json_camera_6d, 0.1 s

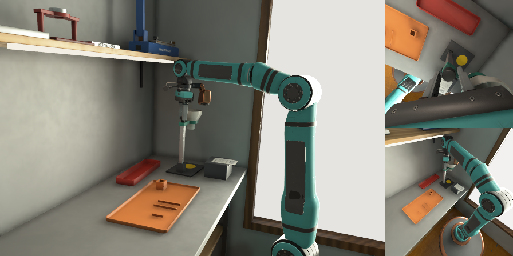R -46 -53 1418, -5 98 18, -37 -18 91, 40. Camera 503, 4 -98 -19
{"arm": {"position": [-0.046, -0.053, 1.418], "rotation": [-0.927, 0.018, -0.375, -0.372, -0.183, 0.910], "gripper": 0.040}}

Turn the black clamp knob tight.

{"arm": {"position": [-0.045, -0.058, 1.418], "rotation": [-0.929, 0.026, -0.369, -0.368, -0.183, 0.912], "gripper": 0.040}}
